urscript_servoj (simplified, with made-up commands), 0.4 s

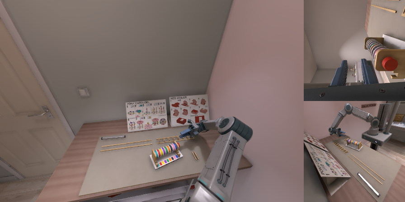R joints 57 62 28 81 31 109 125, 469 -167 169, -24 97 -4, 12 -1 -99, 28. Torso joints 542. Base. Camera 12 134 739, 85 -16 -50, -18 -98 0
servoj([0.9938, 1.0886, 0.4922, 1.4095, 0.5355, 1.9102, 2.1764])
rq_move(191)
set_torso([0.542])
set_base([0.000, 0.000, 0.0000])

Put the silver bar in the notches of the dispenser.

servoj([0.9744, 1.0329, 0.6096, 1.4785, 0.4441, 1.7247, 1.7766])
set_base([0.000, 0.000, 0.0003])
